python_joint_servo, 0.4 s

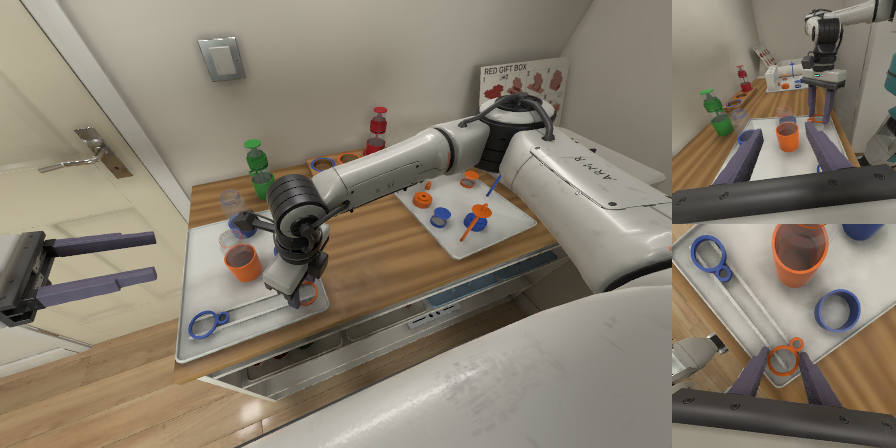R joints 89 24 -98 116 -100 79 49, 365 -31 893, 7 7 -99, 70 -71 0, 52. L joints 54 75 -64 98 -27 59 -88, 452 202 1021, 14 -94 -32, -99 -15 0, 72. Torso joints 375. Base. Head -20 49. Camera 144 -27 1341, 62 -23 -75, -34 -94 0
right.servo_j([1.550, 0.412, -1.716, 2.030, -1.737, 1.376, 0.860])
right.gripper.move(0.052)
left.servo_j([0.937, 1.313, -1.122, 1.718, -0.468, 1.024, -1.540])
left.gripper.move(0.072)
torso.move(0.375)
base.move(0.000, 0.000, 0.000)
head.move(-0.351, 0.849)

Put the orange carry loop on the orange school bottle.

right.servo_j([1.666, 0.343, -1.624, 1.961, -1.592, 1.497, 1.290])
right.gripper.move(0.049)
left.servo_j([0.937, 1.313, -1.120, 1.717, -0.469, 1.025, -1.538])
